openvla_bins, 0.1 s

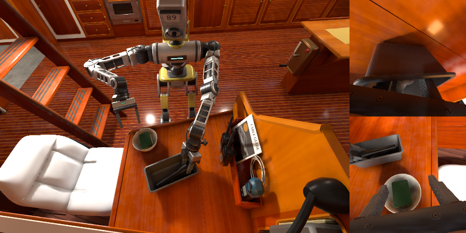R -227 35 799, 24 96 11, -96 26 -14, 80. L 58 257 791, -19 88 43, 39 47 -79, 44. Camera 1617, -4 -59 -81

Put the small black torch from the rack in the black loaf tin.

128 128 128 128 128 128 186 128 128 128 128 128 128 132
